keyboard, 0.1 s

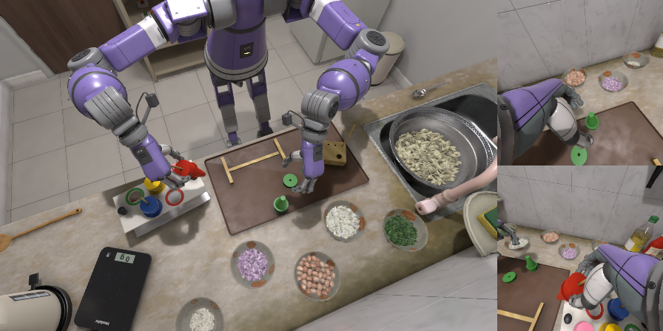R -185 603 284, 37 90 21, 25 12 -96, 42, tips 14 16 124, 24 73 125, 5 74 125, -10 43 56. L 111 674 291, -40 92 0, -39 -17 91, 61, tips 15 -9 124, 24 -84 125, 6 -85 125, -10 -40 66. Base. Camera 855, -2 90 44, 100 2 0

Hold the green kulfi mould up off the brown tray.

R> a14 f9 s5 k4 q3 j5 x15 L> a4 f12 s8 e4 l5
